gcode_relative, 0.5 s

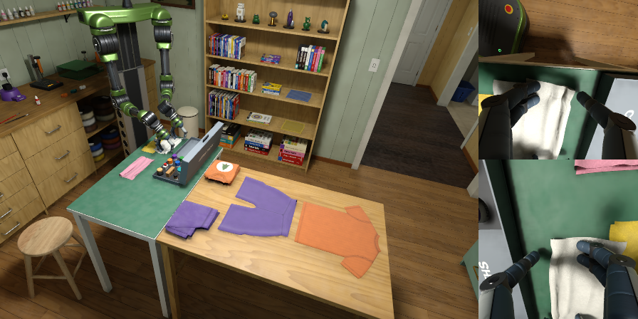R 561 -213 822, 12 4 -99, -93 -36 -12, 56, tips 0 -37 145, 12 36 147, -12 36 147. L 503 -44 822, 12 4 -99, 94 33 12, 56, tips 0 37 146, 12 -35 146, -12 -36 146. Base. Camera 1856 -1167 1895, -48 66 -58, 78 62 6

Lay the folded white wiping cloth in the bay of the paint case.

T1 G91 G1 X-13.4 Y-4.0 Z-0.6 A0.0 B0.0 C0.0 S56.4
T2 G91 G1 X-16.9 Y-7.8 Z-0.2 A0.0 B0.0 C0.0 S56.0
